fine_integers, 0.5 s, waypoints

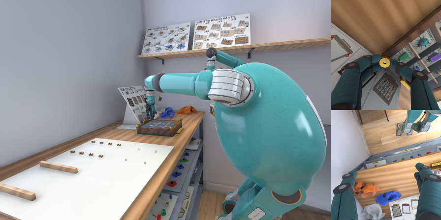R 291 -358 245, 0 0 -100, 0 100 0, 126, tips 0 -75 146, 12 74 147, -12 74 147. L 607 -60 61, 0 -1 -100, -84 54 0, 19, tips 0 18 145, 12 -18 146, -12 -18 147. Base. Camera -43 822 299, 51 -84 -17, -86 -52 -3
29096,-35846,24508,33,31415,21,12610,0,-7489,14559,1151,7363,14674,-1151,7363,14674,60736,-6017,6079,15094,-27511,95,1924,0,1827,14488,1152,-1810,14630,-1151,-1804,14671,0,0,0

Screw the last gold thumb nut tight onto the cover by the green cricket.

29109,-35832,24538,38,31405,13,12610,0,-7487,14560,1151,7361,14675,-1152,7361,14675,60679,-6154,6266,24331,-19784,79,2708,0,2245,14491,1151,-2111,14630,-1152,-2211,14676,35,-32,2
